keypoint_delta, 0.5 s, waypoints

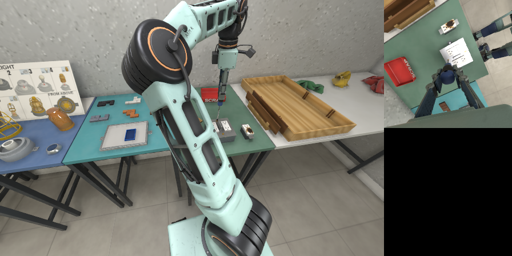R 130 326 538, 4 100 1, -5 1 -100, 31. Base. Camera 549, 0 71 70, 100 0 0

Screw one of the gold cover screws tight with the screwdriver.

R505499494472502466516500549 B500500500
